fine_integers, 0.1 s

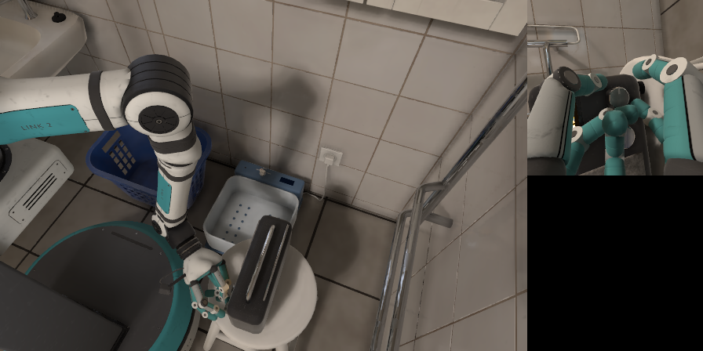R 93 -444 510, -46 -81 -36, 78 -18 -59, 37, tips 0 -28 147, 43 -14 147, 16 23 146, 13 -18 90, 15 5 117. Camera -61 -602 1376, 51 21 -83, 38 -93 0
9335,-44437,51024,15661,18631,-16430,3658,0,-2848,14696,4286,-1405,14681,1643,2317,14640,1278,-1787,9045,1450,489,11666

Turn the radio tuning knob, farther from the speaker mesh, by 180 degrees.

9343,-44434,51025,15657,18625,-16430,2651,0,-1648,14696,4224,-1364,14645,1143,1617,14740,1172,-1692,9404,1735,602,11272
